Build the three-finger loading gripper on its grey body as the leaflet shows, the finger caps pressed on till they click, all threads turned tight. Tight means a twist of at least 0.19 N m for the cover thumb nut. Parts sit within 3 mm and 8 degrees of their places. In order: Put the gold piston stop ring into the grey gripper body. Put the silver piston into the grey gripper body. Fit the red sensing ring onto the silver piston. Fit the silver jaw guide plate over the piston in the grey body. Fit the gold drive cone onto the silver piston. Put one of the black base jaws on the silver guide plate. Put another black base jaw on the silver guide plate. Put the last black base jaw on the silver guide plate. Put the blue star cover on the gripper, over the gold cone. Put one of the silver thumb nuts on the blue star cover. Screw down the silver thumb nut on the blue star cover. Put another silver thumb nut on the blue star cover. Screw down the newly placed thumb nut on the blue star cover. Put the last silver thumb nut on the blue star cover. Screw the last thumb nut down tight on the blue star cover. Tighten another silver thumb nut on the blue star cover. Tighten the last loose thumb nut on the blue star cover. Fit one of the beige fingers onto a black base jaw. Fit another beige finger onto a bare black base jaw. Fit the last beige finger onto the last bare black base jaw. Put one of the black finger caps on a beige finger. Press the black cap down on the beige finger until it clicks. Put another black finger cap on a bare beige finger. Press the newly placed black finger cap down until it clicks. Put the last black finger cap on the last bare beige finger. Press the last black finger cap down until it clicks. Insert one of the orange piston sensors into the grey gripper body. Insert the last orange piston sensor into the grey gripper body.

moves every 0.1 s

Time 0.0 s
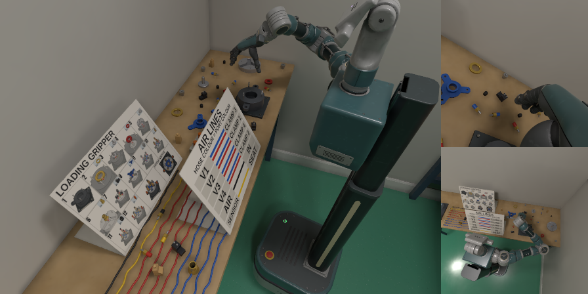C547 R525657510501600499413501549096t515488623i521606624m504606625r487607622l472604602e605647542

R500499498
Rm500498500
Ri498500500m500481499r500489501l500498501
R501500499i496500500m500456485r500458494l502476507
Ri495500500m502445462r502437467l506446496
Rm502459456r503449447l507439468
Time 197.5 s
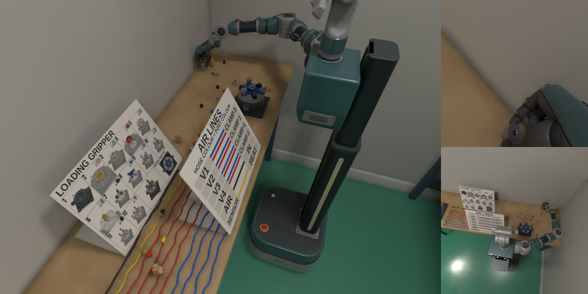C547 R477713603501600500400501506009t515530624i516565625m506543565r490540557l479540552e581650586

R512456486500488500500m500501498r500501499l500501499
R518455479500480500500i501489497
R523460473500475500500t501511497r500502499
R526465469500472500500m500501499
R527469468500470500500e514492502
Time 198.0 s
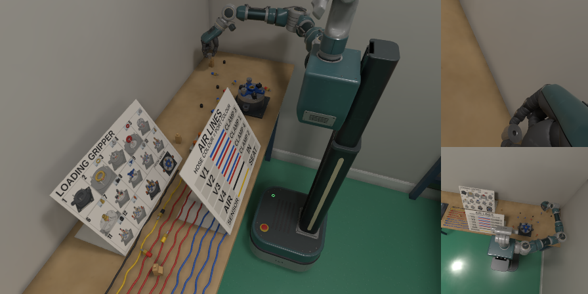C547 R488690590500600501406500465009t515530624i515565625m506545563r490542556l478541551e590645588

R527471468500469499500e511492501
R528475467499468499500e507494501
R528481465499467499500e505498500
R529486465500467499500e505500500
R530492465500467499500e504500500
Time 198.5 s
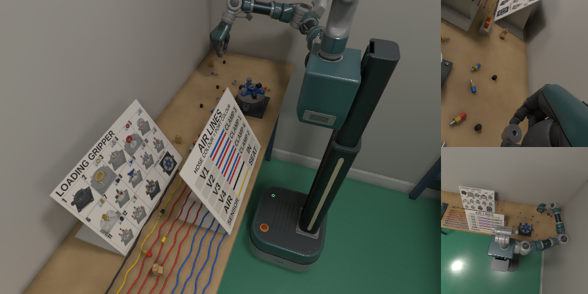C547 R503679573500600501442501418009t515531624i515565625m506545562r490542556l478541551e595642588

R530497465499466499500e502501500
R530499464499466499500e499501500
R530500464500466499500e498501500
R530499464500466499500e497501500
R530500464499467499500
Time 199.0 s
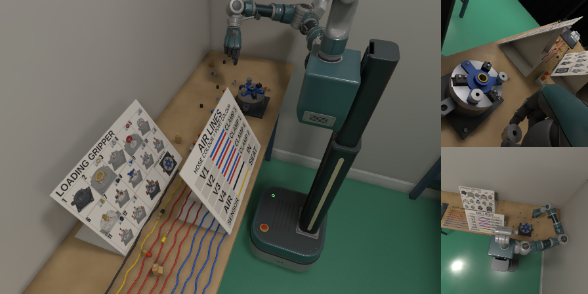C547 R518678557499600501495501400009t515531624i515565625m506545562r490542556l478541551e595642588

R530500465499467499500
R530500465500466499500
R530500464500466499500
R530501463500466499500
R530501464500466499500e484502498
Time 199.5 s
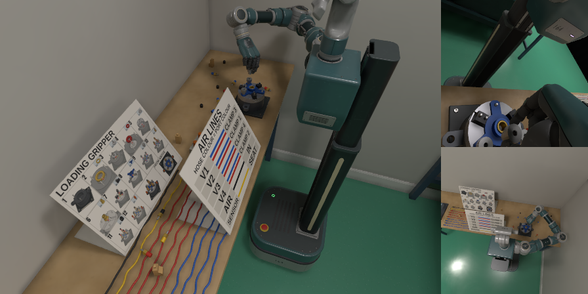C547 R536679537499600501560501420009t515531624i515565625m506545562r490542556l478541551e590643588

R528506466500468499500e483502498
R526514468499471499500e483506497
R521521475499477499500e485510496
R512526485500486499500e492509498
R506522493500494499500e498509499
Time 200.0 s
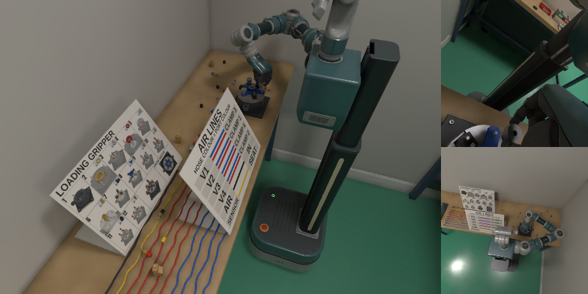C547 R546688525500600500587500451009t515531624i515565625m506545562r490542556l478541551e582646586

hold
R501501498
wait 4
R500500499
hold
hold
hold
R501499500
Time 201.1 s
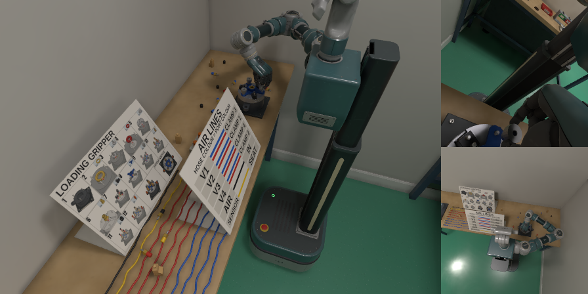C547 R546690525500600500587500451009t515531624i515565625m506545562r490542556l478541551e582648586

R503500501499500500500
R504500503498500500500
R505500503497500500500
R504501503
R503503501499500500500
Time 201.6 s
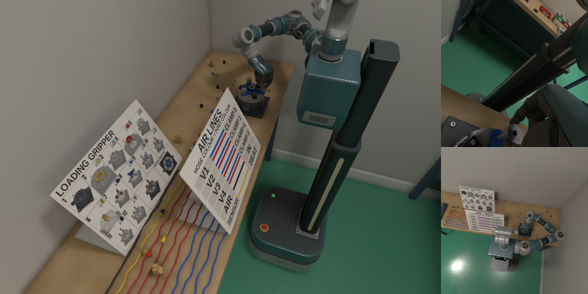C547 R548690526500600497587498451009t515531624i515565625m506545562r490542556l478541551e586648587

R501504500
R500504499
R500504498
R501504498
R501504499t500510497
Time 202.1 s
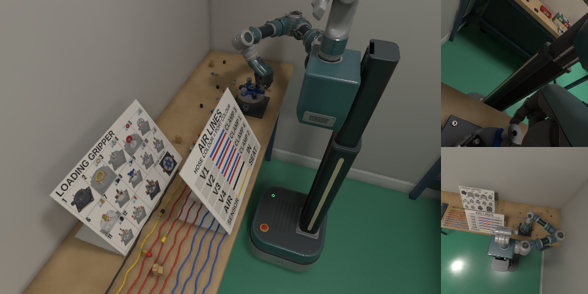C547 R548693527501600496587498451009t515531624i515565625m506545562r490542556l478541551e586649587

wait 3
R500500499t500504499i501495499
Rt500499500i501500500
Ri500501500
Rt500498500i500501500
Rt500498500i500502500
Rt500497500
hold
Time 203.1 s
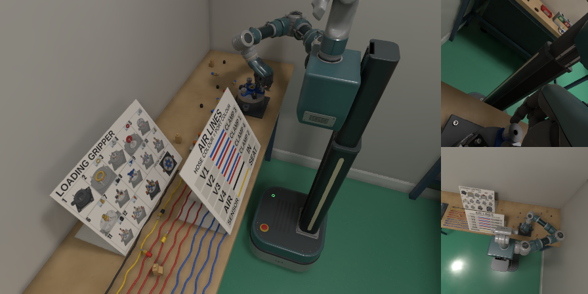C547 R548693527500600496587498451014t515528624i516569626m506545562r490542556l478541551e587649587

Rt500498500m500499503r500499502l500499501
Rt500498501m500499506r500497503l500499504
R501499498i499500500m500500507r500498506l500499503
R501498498m500500506r500499504l501499506
R500497499t501502500i500499500m500499507r500500507
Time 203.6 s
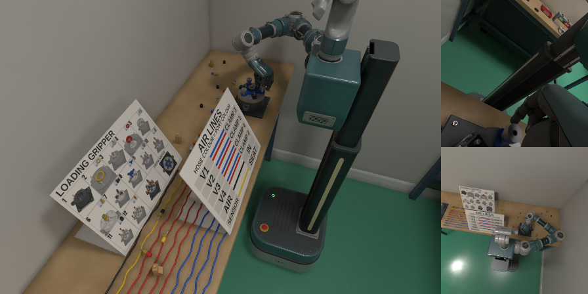C547 R548693527501600496587498451017t514525625i515570626m506544569r490540561l478540554e587649587

R499497506502500500500t501504499i500497499m500499505r500500505l501499504
R499497515504500501500t501508498i501493498m500500501r500501502l500500501
R498497509t501511497i501489497m500500497r500500497l500500498
R498498491t501510497i502487497r500500497l501500497
R492500479501500500500i501492498m500500497r500500497l501500497
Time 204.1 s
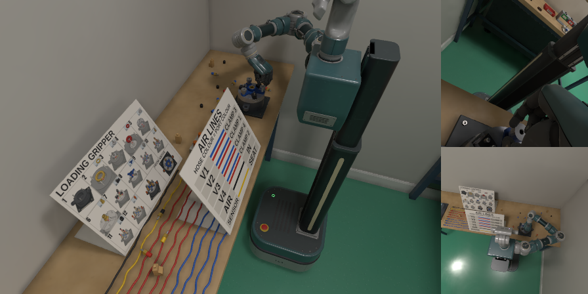C547 R548692530500600500587500451001t516536622i517563624m506543571r490540563l479539557e587648587

R483499476t500503500m500500497r500500497l501501498
R488500476m500500497l500500498
R507500478i500485497m500500497r500500497l500500498
R519500493t499502499i500491498m500500497r500500497l500500498
R516500512t499490502i498506502m500500503r500500503l500499503
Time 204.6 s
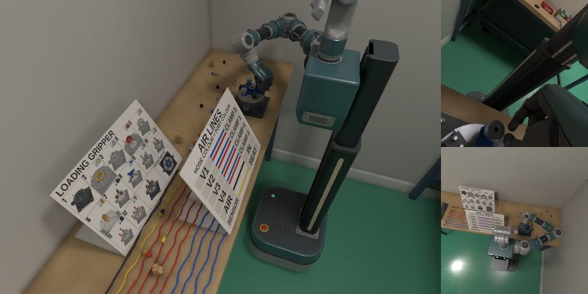C547 R548692521500600501587501451000t516539622i517557623m506543566r490540559l479540554e581650586

R509500516t499489503i498508503l500499503
R500500498500500500500t505489503 B500500500
Rt512494503m500500502r500500502l500500502
Rt510498501i500501500m500500502r500500502
Rt507499500m500500502l500500502
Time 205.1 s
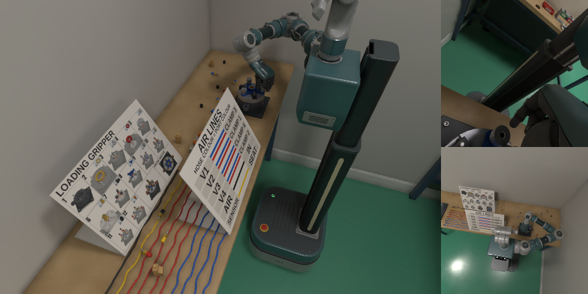C547 R548692522499600500587501451014t514525625i515565626m506543571r490540564l479539558e583650586

Rt505501500m500500502r500500502
R502499499t504503499m500500502l500500502
R510499509t504504499r500501501
R519499520501500499500t504505499m500501502
R509500524t505508499
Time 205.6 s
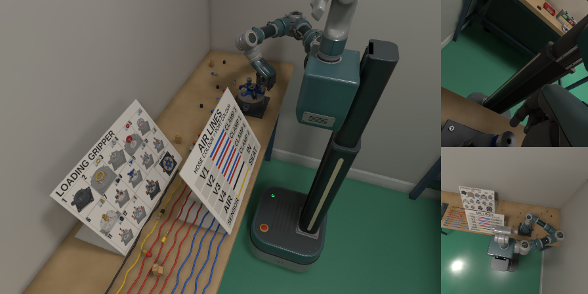C547 R552692526499600500587501451020t516519625i515566626m507543573r490540566l478539560e589649587

R488500519t504512498
R480500502t498503500
R487499484t496500500
R490499478
R485499479t498499500i499496499e476500495
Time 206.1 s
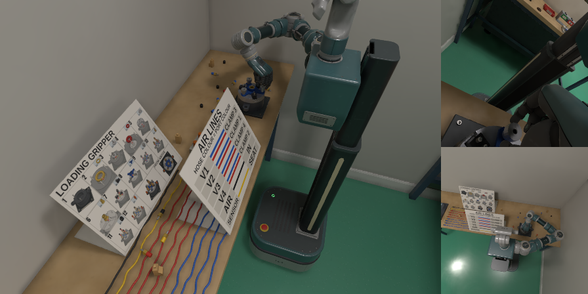C547 R547692526500600500587500452013t516529624i515571626m507544574r490540566l478539560e583650586

R496500481e488498498
R516500483i500493499e506500502
R522500497i500498500
R513499513i500501500
R511500519i500501500
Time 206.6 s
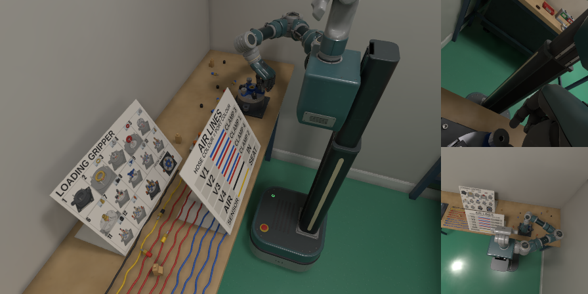C547 R550692523499600500587501452013t509526624i515564625m507544574r490540566l478539560e584649586

R515500519t507503500
R505500517t510508500
R487500515t508511499
R481500501t502503499
R488500484t499500500
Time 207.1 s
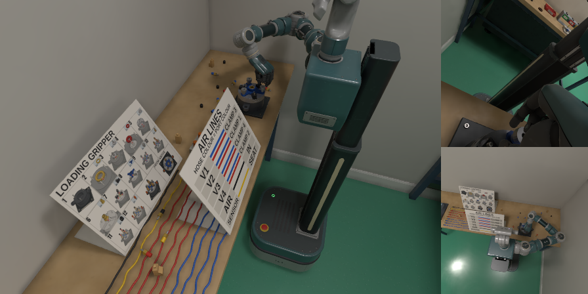C547 R548692531500600500587500451009t518530624i515565625m507544575r490540566l478539560e588649587

R490499478t497498500
R485499479
R495500481
R515501483i500494499e505497502
R522500497i500498500
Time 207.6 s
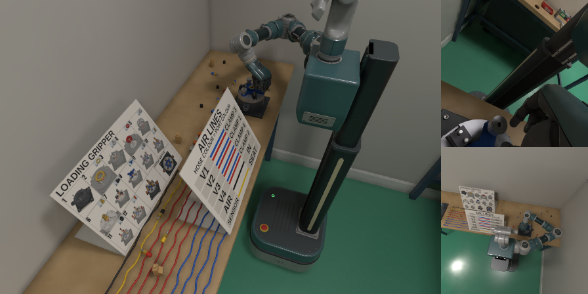C547 R547692521500600501587500451011t515528624i515565625m507544574r490540566l478539560e580650585

R514499513
R511499519i500501500
R515500519t508503500
R505500517t510508500
R487499515t508511499
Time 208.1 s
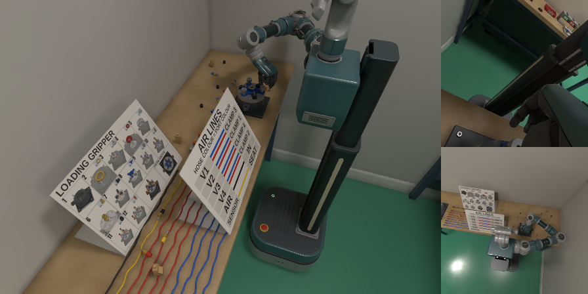C547 R552692529500600500587500451013t515526625i515565625m507544575r490540566l478539560e591648587

R481499501t501504500
R488500484t498500500
R490500478
R485500479
R496500481i499494499
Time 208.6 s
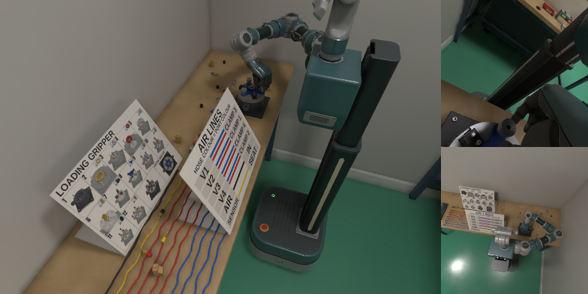C547 R545692524500600501587500452013t515529624i515570626m507544575r490540566l478539560e580651585

R516500484i500493499
R521500497i500498500
R513500513
R511500519i500501500
R516500518t508502500
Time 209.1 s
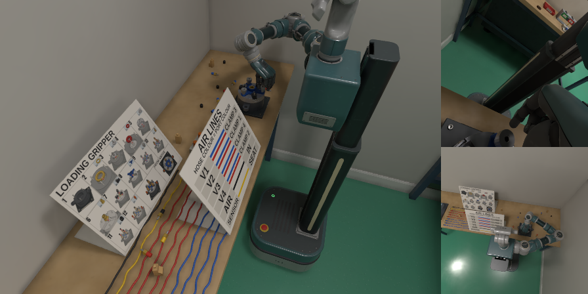C547 R550692525499600500587501451017t507522625i515565625m507544574r490540566l478539560e587650587

R506500517t510507500e517493503
R487499515t508511498e497495500
R480499502t502504499e485502498
R488500485t499500500e482505497
R490500478t497499500e479506496
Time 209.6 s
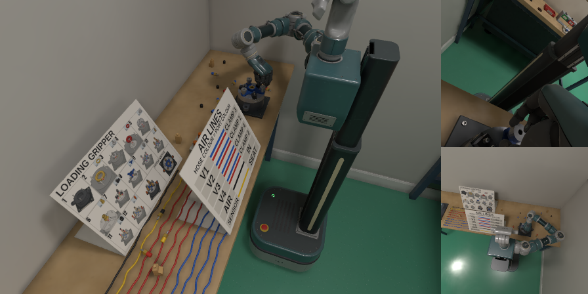C547 R548692529501600500587500451011t517529624i516567626m507544574r490540566l478539560e586649587

R485500478e476504495
R495501480t499499500
R515500483i500494499
R522499497i500498500
R514499513i500499500
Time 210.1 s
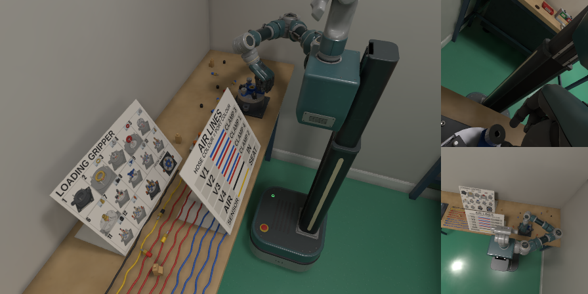C547 R549692521500600501587501451011t514528624i515565625m507544574r490540566l478539560e582650586

R511500520i500501500
R515500519t507503500
R505500517t510508500
R487500515t507511499
R481500501t502504500
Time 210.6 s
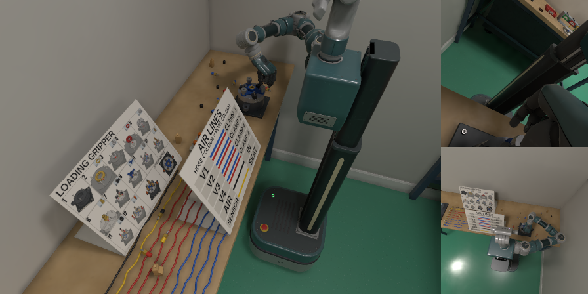C547 R552692530500600500587500451012t516527624i515565625m507544575r490540566l478539560e590649587

R488500484t499500500
R490499478t498498500
R485499479
R495500481t499499500i500494499e488500498
R515500483i500493499e505497502
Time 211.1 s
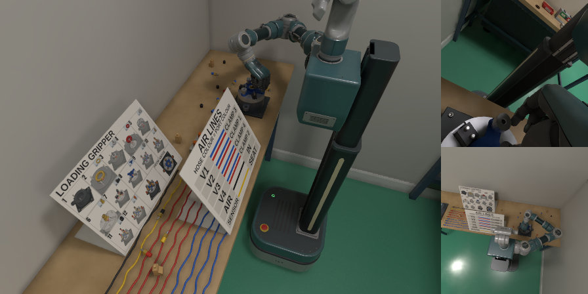C547 R544693522500600501587500451012t516528624i515567625m507544574r490540566l478539560e579651585

R522500497i500498500
R514500513
R511500520i500501500
R515500519t507503500
R505500517t510508500
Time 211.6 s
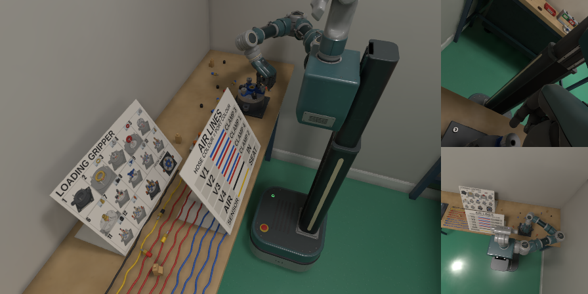C547 R552693527500600500587501451019t511520625i515565625m507544574r490540566l478539560e590649587

R487499514t507511499
R481499501t502504499
R488500485t499500500
R490500479t498498500
R485500479
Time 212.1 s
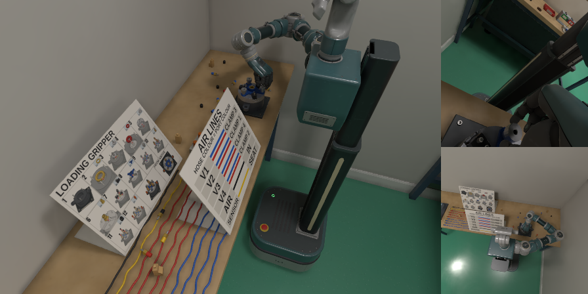C547 R547693528501600500587500452011t517530624i516569626m507544574r490540566l478539560e583650586

R495500481i499494499
R515500483t499500500i500493499e504498501
R521500496i500498500e517493505
R513499512i500501500e523494506
R504499514i500501500
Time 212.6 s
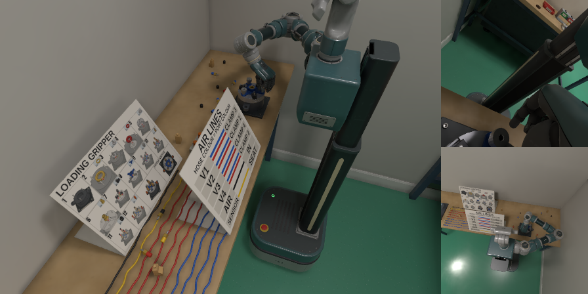C547 R549693523499600500587501451013t509526624i515565625m507544574r490540566l478539560e584650586

R502500508t507502500
Rt509505500
Rt509506499
Rt508508499
R506500502t507509499
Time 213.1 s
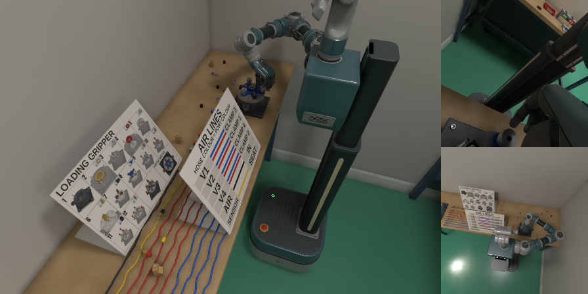C547 R550693525500600500587501451016t515523625i515565625m507544574r490540566l478539560e586649587

R514500507t505511498
R511500512t504512498
R492499515t501511498
R479499508t497500500
R484500491t496496501
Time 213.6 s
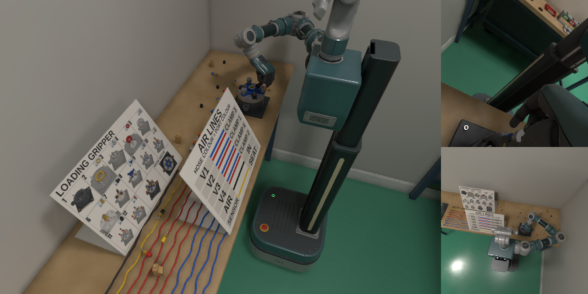C547 R549693531500600500587500451005t519534623i515565625m507544575r490540566l478539560e589649587

R491500480t496495501
R487500478
R489500479
R507500481t499499500i500492499
R521500491i500497500
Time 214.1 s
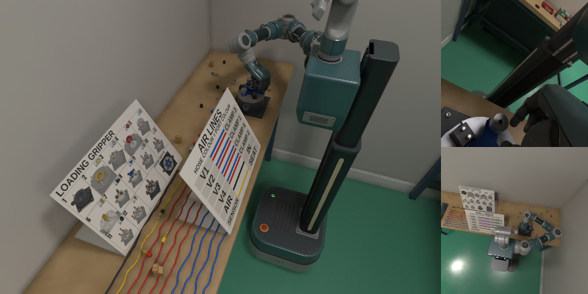C547 R545693521500600501588500452010t515529624i515565625m507544574r490540566l478539560e579651585

R518499507
R511499517i500501500
R514500519t505502500
R511500518t509506500
R495500517t510510499e506496501
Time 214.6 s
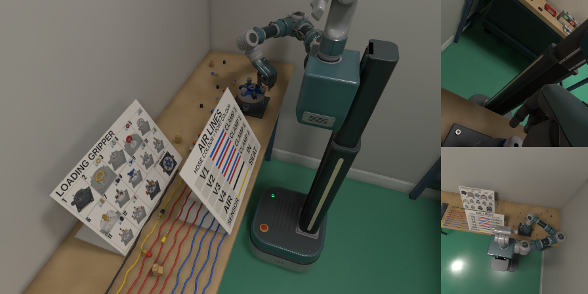C547 R553693529500600500587500451015t513524625i515565625m507544574r490540566l478539560e591649587

R481500508t504506499e489499499
R484500490t500501500e482502498
R490500479t498499500
R487499478
R489499479i499495499
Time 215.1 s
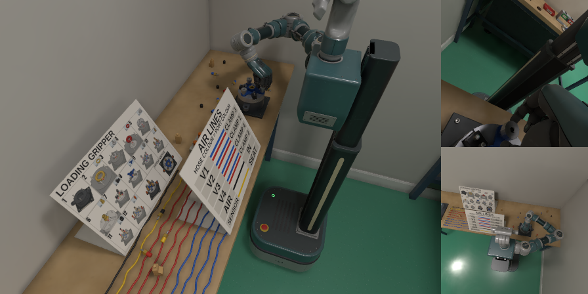C547 R546693525500600501587500452013t516529624i515571626m507544575r490540566l478539560e581650586

R507500481i500493499
R521500491
R517499508
R511499518i500501500
R514500519i500501500
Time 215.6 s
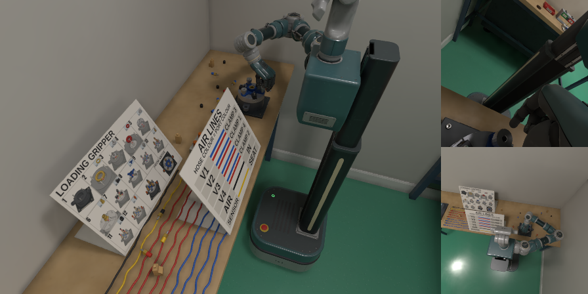C547 R550693524499600500587501452014t506525624i515565625m507544574r490540566l478539560e586650586

R511500518t509505500
R495500519t515510500
R483499509t509510499
R485499490t502502500
R489500478t498499500e479502497
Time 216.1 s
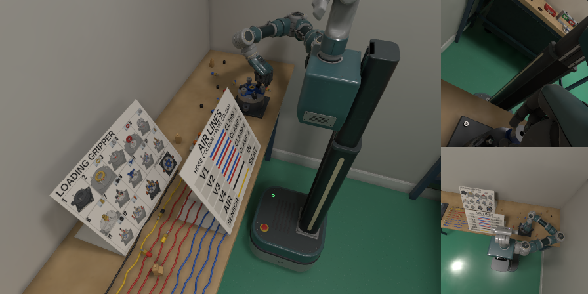C547 R548693530500600500587500451009t518531624i516565625m507544574r490540566l478539560e587650587

R486500478
R489499479t498498500i499496499
R507500481i499493499
R521500491i500497499
R517499507i500499500
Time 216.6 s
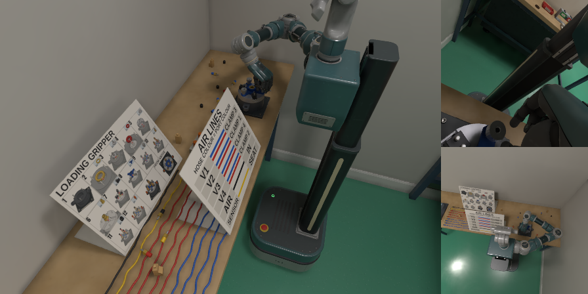C547 R548693521500600501587500452011t515528624i515565625m507544574r490540566l478539560e581651586

R511499518
R514500519
R517500516t509503501
R513500508t512510500
Rt510513499
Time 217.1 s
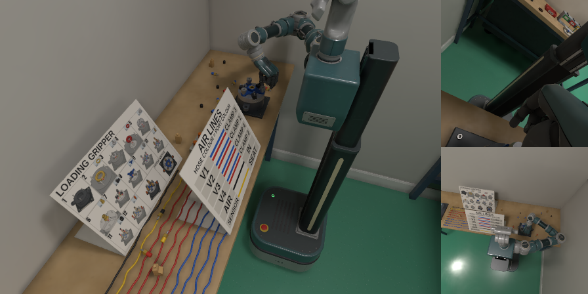C547 R554693528500600500587500451016t512523625i515565625m507544574r490540566l478539560e593649588

Rt505505500
Rt501500500
Rt497497500
R501499500
R501494499
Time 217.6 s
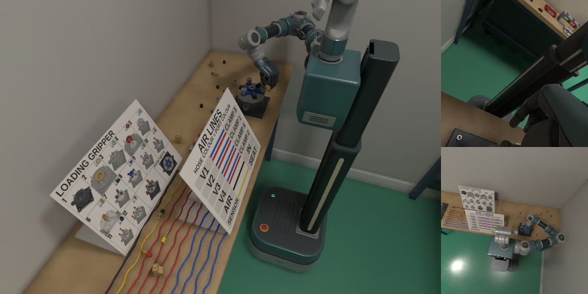C547 R554693528500600500587500451010t516529624i515565625m507544574r490540566l478539560e592649587

R501487499
R501481498
R501478498
R501485499
R500495499
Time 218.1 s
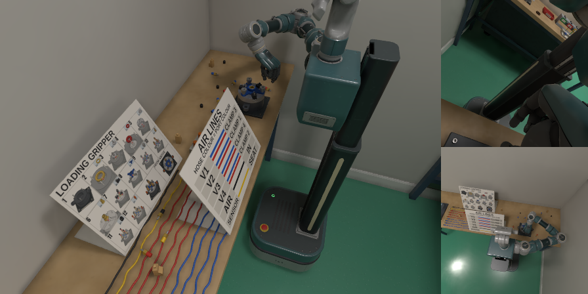C547 R554684528500600500587501451011t515528624i515565625m507544574r490540566l478539560e591646588

hold
hold
R501499498
R501496498e503493501
R501491499e504488501
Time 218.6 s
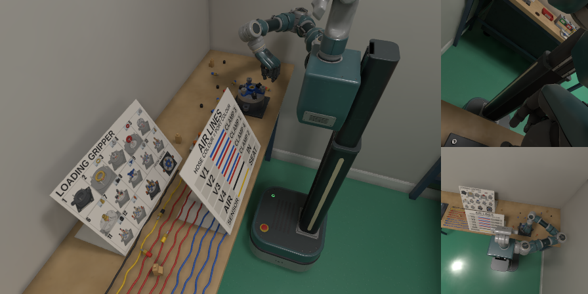C547 R554683528500600500587500451011t515528624i515565625m507544574r490540566l478539560e591645588

R500485499e503484500
R500480499e502480500
R500475498e502476500
R501471498e502475500
R501472499e502476500
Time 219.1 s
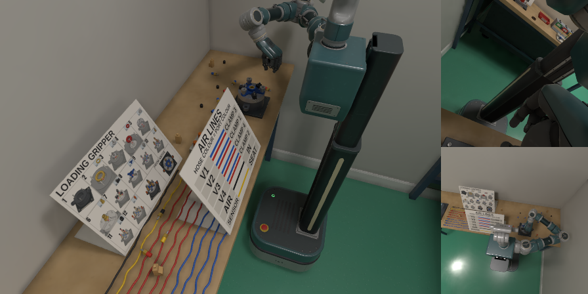C547 R554670528500600500587500451011t515528624i515565625m507544574r490540566l478539560e591634588

R500476499e502477500
R500477499e502477500
R501477498e502477500
R501478498e503477500
R501478498e503477500
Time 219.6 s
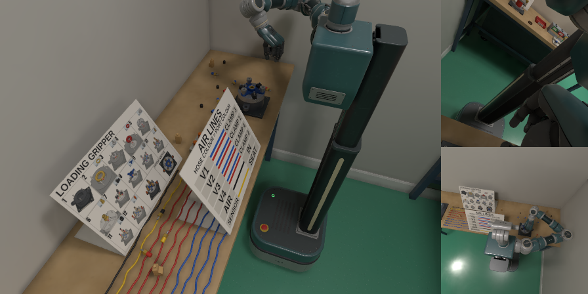C547 R554658528500600500587500451011t515528624i515565625m507544574r490540566l478539560e591621588

R500477499e503477500
R500476499e503477500
R501477498e503477500
R501481498e503478500
R501486499e504482500
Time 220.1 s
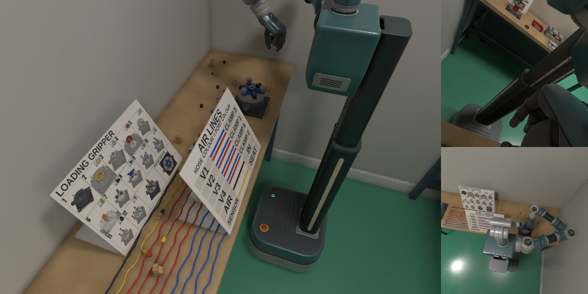C547 R554647528500600500587500451011t515528624i515565625m507544574r490540566l478539560e591609588

R500492499e504490501
hold
R501499498
R501499498
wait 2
Rt500498501i500503501m500500501
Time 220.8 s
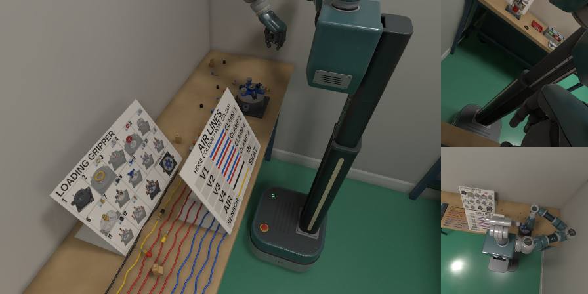C547 R554645528500600500587500451011t515528624i515565625m507544574r490540566l478539560e591607588

Rt499489502i500510501m499500511
Rt500477502i501522502m498515535
Rt500466499i505531500m498541547
Ri506524499m498559537
Rt500483496i506516497m502549515
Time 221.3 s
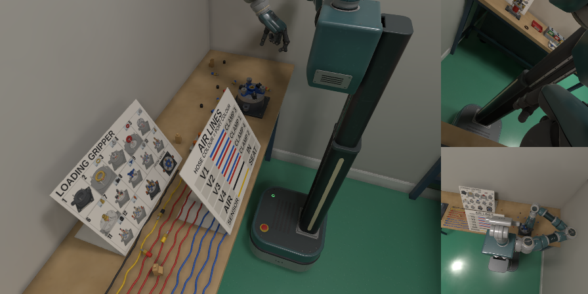C547 R554645528500600500587500451086t515494625i520599626m504591626r490540566l478539560e591607588

Rt500492498i504509498m502523503
Rm502509499
hold
R500504498t500509501i501495500m500497499
R500516496500498500500t500515501i500489501m500490499
